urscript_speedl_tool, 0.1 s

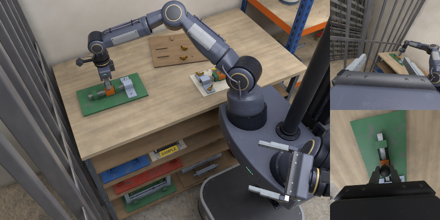R -295 929 927, -1 100 -1, -30 1 95, 28. L 209 692 376, -93 7 36, 33 -30 90, 110. Base. Camera 1003, -3 77 64, 100 4 0

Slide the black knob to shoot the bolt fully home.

speedl(in_tool([-0.007, 0.002, 0.002, 0.00, 0.00, 0.00]), a=5) # right
rq_move(255) # right
speedl(in_tool([0.000, 0.000, 0.000, 0.00, 0.00, 0.00]), a=5) # left
rq_move(0) # left
set_base([0.000, 0.000, 0.00])
